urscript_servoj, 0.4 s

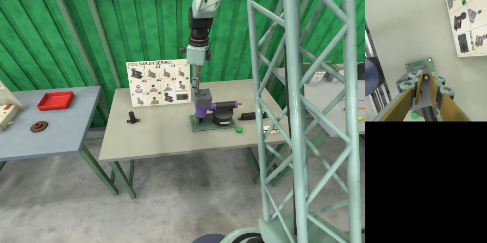R joints -2 37 99 0 44 115, 816 27 260, 0 0 -100, 92 -39 0, 17. Torso joints 146. Camera 59 200 815, 67 -9 -73, -13 -99 0
servoj([-0.0363, 0.6475, 1.7266, -0.0049, 0.7678, 2.0109])
rq_move(230)
set_torso([0.146])

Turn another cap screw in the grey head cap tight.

servoj([-0.0363, 0.6476, 1.7269, -0.0050, 0.7670, 1.8045])
